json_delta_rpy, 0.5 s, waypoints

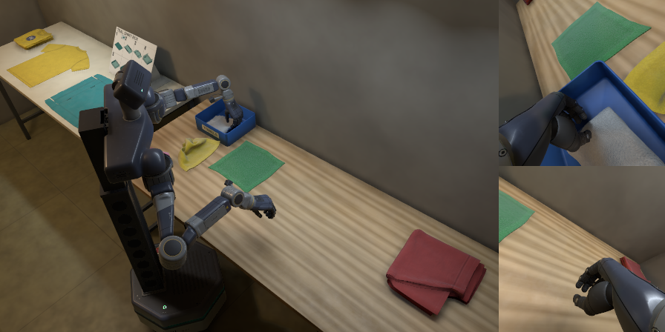R 453 -275 932, 8 2 -100, 96 26 8, 11, tips 15 34 124, 21 59 125, 4 59 125, -13 60 122, -28 62 109. L 464 447 858, -19 29 -94, -51 79 34, 21, tips 15 -30 125, 21 -66 126, 4 -66 125, -13 -64 121, -28 -66 109. Base. Camera 203 -1384 2305, 13 71 -69, 97 -24 -6

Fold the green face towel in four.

{"right": {"position": {"x": -0.1, "y": 0.1, "z": 0.1}, "rotation": {"roll": 0.0, "pitch": -0.1, "yaw": 0.0}, "thumb": {"thumb_x": 0.3, "thumb_y": -0.6, "thumb_z": 0.2}, "index": {"index_x": 0.0, "index_y": 0.2, "index_z": 0.1}, "middle": {"middle_x": 0.0, "middle_y": 0.0, "middle_z": 0.1}, "ring": {"ring_x": 0.0, "ring_y": -0.1, "ring_z": 0.0}, "little": {"little_x": 0.1, "little_y": 0.0, "little_z": 0.0}}, "left": {"position": {"x": -13.2, "y": -17.3, "z": 110.1}, "rotation": {"roll": -10.0, "pitch": -6.7, "yaw": 5.6}, "grip": 0.24, "thumb": {"thumb_x": 0.1, "thumb_y": 1.8, "thumb_z": 0.2}, "index": {"index_x": 0.0, "index_y": 0.1, "index_z": 0.0}, "middle": {"middle_x": 0.0, "middle_y": -0.5, "middle_z": 0.1}, "ring": {"ring_x": 0.0, "ring_y": -1.5, "ring_z": 0.0}, "little": {"little_x": 0.1, "little_y": -1.4, "little_z": -0.1}}, "base": {"forward": 0.0, "left": -0.1, "turn_left": 0.0}}
